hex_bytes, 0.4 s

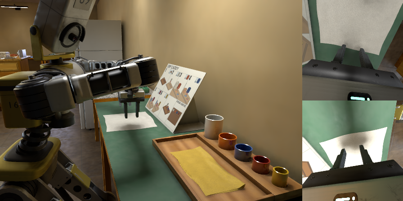R -92 336 964, -3 99 10, -96 -1 -27, 41. L -144 335 1150, 3 99 -10, -96 0 -27, 41. Base. Camera 399, 0 27 96, 100 0 0

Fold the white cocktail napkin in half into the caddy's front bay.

8108018A9800800800A097F680B89C800800800A06800800800
